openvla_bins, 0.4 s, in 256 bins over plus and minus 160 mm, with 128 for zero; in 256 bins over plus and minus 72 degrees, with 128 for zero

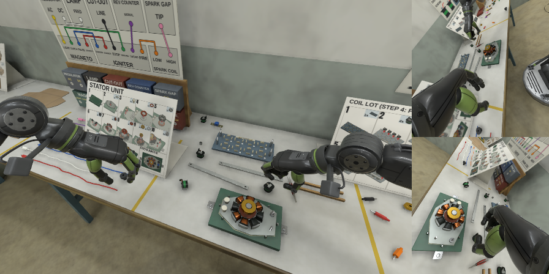R 209 136 532, -1 73 68, -77 -44 46, 15, tips 17 26 106, 17 68 107, 6 44 74, -10 40 66, -21 39 59. L -215 103 458, -1 76 66, -96 17 -21, 33, tips 15 -23 124, 24 -70 125, 6 -71 125, -10 -40 66, -22 -39 59. Base. Head 6 41. Camera 1385, 0 -75 -66

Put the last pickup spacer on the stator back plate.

128 79 172 128 108 109 34 128 128 129 128 129 129 128 128 130 128 129 129 128 128 129 128 128 129 128 128 128 87 128 128 128 128 128 128 128 128 128 128 128 128 128 128 128 128 128 128 128 128
